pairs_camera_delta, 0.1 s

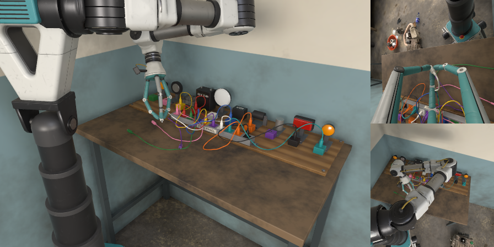R -91 -27 1066, 14 99 -5, -22 8 97, 8, tips 0 -11 198, 8 5 198, -10 5 198. Base. Camera 608, -1 -89 -46

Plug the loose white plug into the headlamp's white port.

position x=+18 y=-47 z=+15 rotation rx=+0.4 ry=-4.1 rz=-1.8 grip=+5 thumb thumb_x=+0 thumb_y=+15 thumb_z=-6 index index_x=-23 index_y=-12 index_z=-11 middle middle_x=+25 middle_y=-13 middle_z=-12 | base forward=+0 left=+0 turn_left=+0.0
